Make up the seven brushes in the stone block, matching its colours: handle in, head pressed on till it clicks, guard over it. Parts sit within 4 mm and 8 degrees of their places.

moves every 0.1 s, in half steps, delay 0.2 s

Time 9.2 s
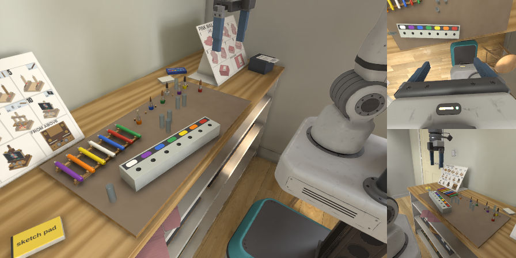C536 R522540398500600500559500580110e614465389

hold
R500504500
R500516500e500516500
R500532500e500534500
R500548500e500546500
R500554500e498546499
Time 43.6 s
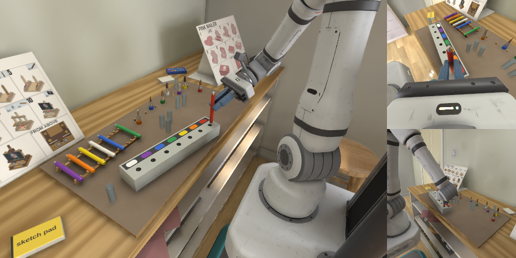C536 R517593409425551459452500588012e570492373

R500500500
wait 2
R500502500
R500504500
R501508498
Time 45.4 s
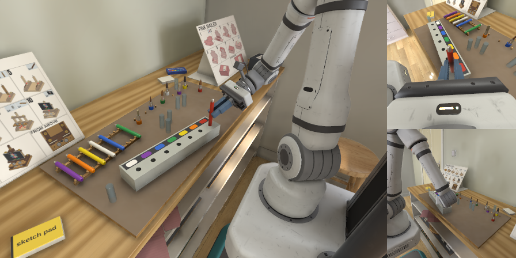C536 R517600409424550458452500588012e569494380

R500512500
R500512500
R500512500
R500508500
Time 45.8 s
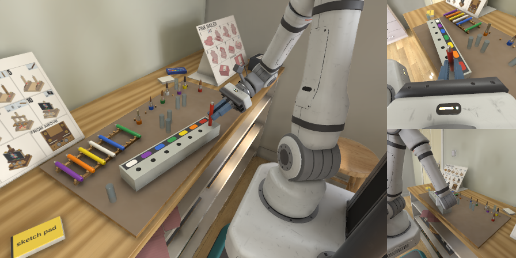C536 R517603409424550459452500588012e568495383

hold
hold
R500498500500500500513
hold
R500498500
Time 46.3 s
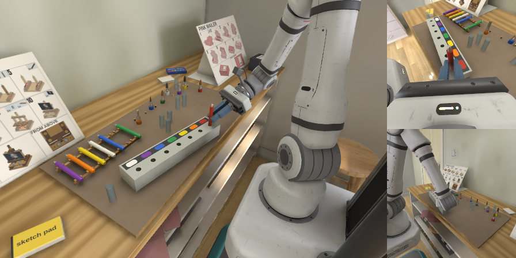C536 R517604409424550459452500588012e568495384

hold
hold
hold
hold
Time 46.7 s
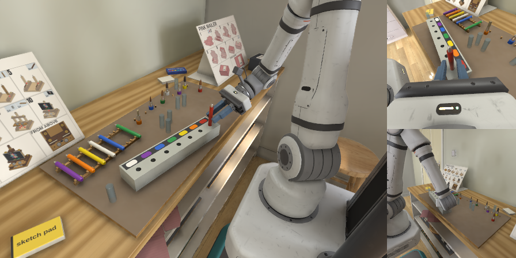C536 R517604409424550459452500588025e568495384

R500470500
R500440500499500498500
R495416496500506485500
R487414494499514473500
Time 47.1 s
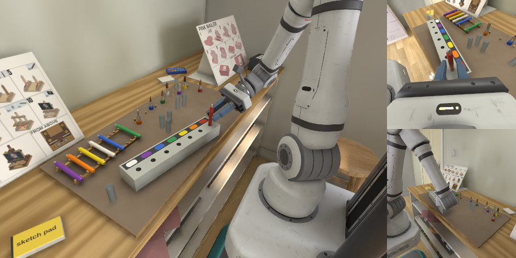C536 R517598409424551458452501588025e569494378

R470420487501518467500
R455434481499516466500
R439456474499516466500
R428474469499518466500
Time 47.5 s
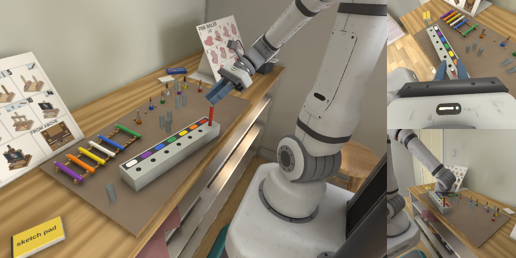C536 R512583407433565466462509592025e572490353

R421494465499518466500
R418506466497518468500
R420518467497518468500
R422524466499518466500
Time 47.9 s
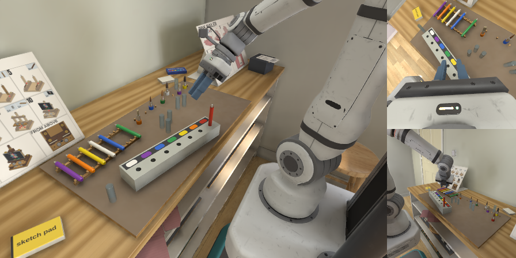C536 R496580400446580472477517596025e576491348

R424526466499516466500
R424528468499516466500
R422528468499518466500
R421528465499518466500
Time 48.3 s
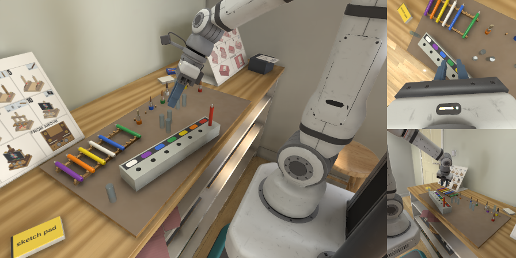C536 R481585393463590477492521597025e569490355

R421526465497518466500
R421526465497518466500
R421526465500520465500
R419526463500518465500
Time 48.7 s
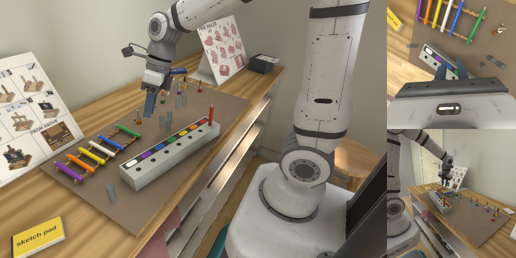C536 R465590386483596480509522597025e551493362

R419526465500518465500
R421528465497518466500
R421528465499518466500
R421526463499518466500
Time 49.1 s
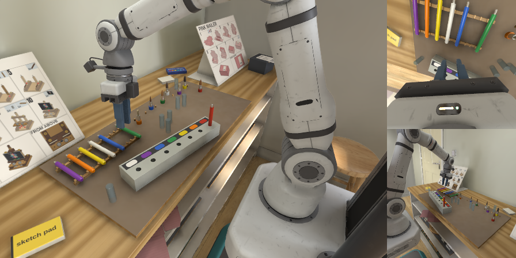C536 R449596379505598481526517595025e528502366

R419526463500518465500
R421530463497518466500
R422532466499518466500
R426534467499518466500
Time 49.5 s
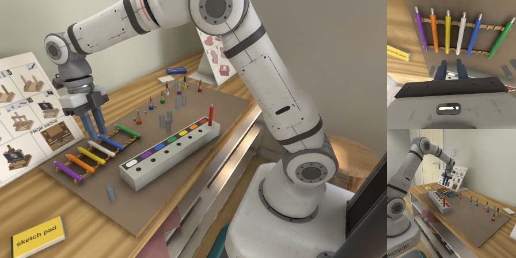C536 R433601372526594478541510591025e505518366

R443536474499514473500
R463536483497510481500
R485520494498506491500
hold
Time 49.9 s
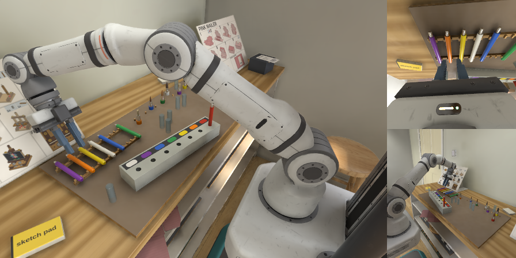C536 R421608366542587474551501586025e487539366

R500500500500500500500
hold
hold
R500516500
